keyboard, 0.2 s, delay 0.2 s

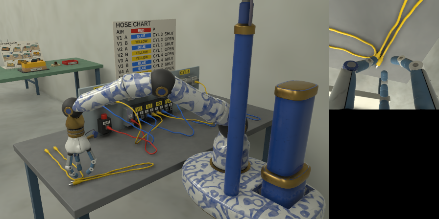R -317 592 990, 2 100 0, 48 -1 -88, 36, tips 0 -26 147, 23 13 146, -22 13 147. Base. Camera 647, 0 33 94, 100 0 0

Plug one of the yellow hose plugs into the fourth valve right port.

> f7
